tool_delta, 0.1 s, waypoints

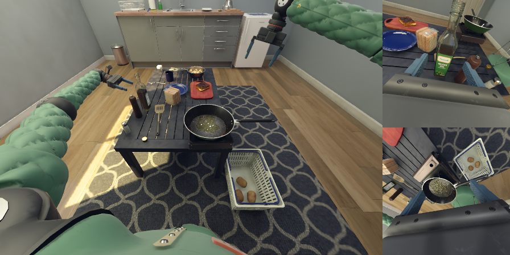R 332 226 690, -21 98 -5, 88 16 -44, 110. L -458 461 878, 94 33 -12, -13 0 -99, 86. Camera 655, 0 71 70, 100 1 0

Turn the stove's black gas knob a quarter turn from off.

R514490521512489518500 L501500500500500500500
